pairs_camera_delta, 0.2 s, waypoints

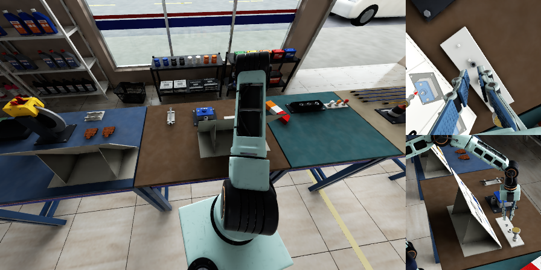R 235 -156 936, -1 62 79, 21 -77 61, 20. Camera 726, 0 -61 -79

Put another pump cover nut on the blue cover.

position x=+3 y=+13 z=+15 rotation rx=+0.0 ry=-2.1 rz=-2.8
